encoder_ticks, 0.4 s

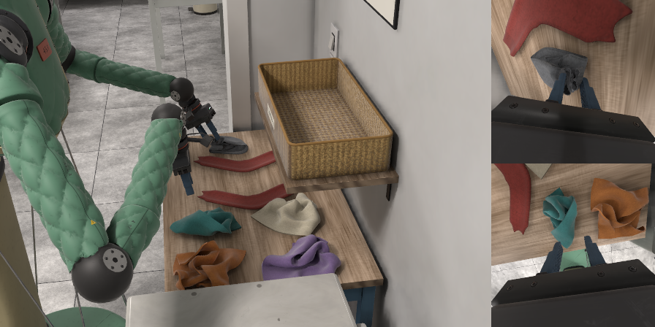R joints 33 47 -63 137 41 -100 74, 484 -143 961, 17 0 -98, 2 -100 0, 42. L joints -9 52 -18 118 37 -57 -77, 581 373 820, 46 -19 -87, -80 33 -50, 28. Torso joints 855. Base. Camera 495 -1550 1871, 9 85 -52, 99 -12 -3
2423,2583,1330,3608,2517,913,2885,42,1943,2639,1839,3394,2469,1399,1170,28,855,0,0,2048

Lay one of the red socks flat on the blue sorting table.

2423,2583,1330,3607,2517,914,2885,42,1957,2663,1837,3419,2500,1329,1186,36,856,0,0,2048
